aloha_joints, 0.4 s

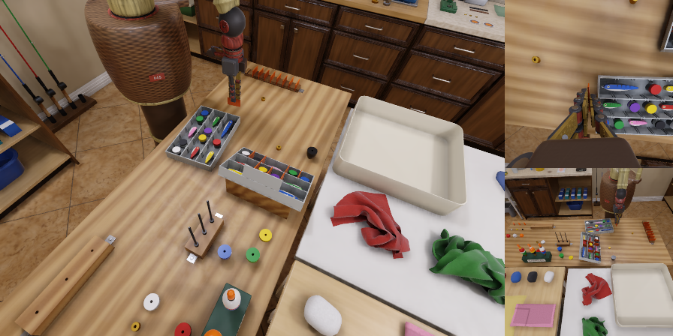R joints -33 16 50 96 3 18 -18, 408 252 103, -1 1 -100, 75 -67 -2, 2. Torso joints 419. Base. Camera 1139 -46 707, -52 29 -81, 43 90 5
[-0.577, 0.287, 0.880, 1.668, 0.051, 0.307, -0.314, 0.01, 0.419, 0.000, 0.000, 0.000]

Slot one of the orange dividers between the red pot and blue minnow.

[-0.520, 0.339, 0.879, 1.621, -0.010, 0.296, -0.243, 0.00, 0.419, 0.000, 0.000, 0.000]
